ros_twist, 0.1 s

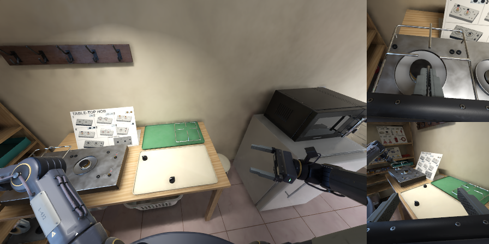R 363 -276 315, 41 90 -12, 91 -41 3, 110. L 398 785 164, 74 13 -66, 17 -98 0, 5. Base. Camera 59 3 727, 79 1 -61, 2 -100 0

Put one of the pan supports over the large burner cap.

right_twist: {linear: {x: 0.000, y: 0.000, z: 0.000}, angular: {x: 0.00, y: 0.00, z: 0.00}}
right_gripper: {position: 0.110}
left_twist: {linear: {x: -0.016, y: 0.045, z: -0.091}, angular: {x: -0.03, y: 0.00, z: -0.03}}
left_gripper: {position: 0.000}
cmd_vel: {linear: {x: 0.000, y: 0.000}, angular: {z: 0.00}}
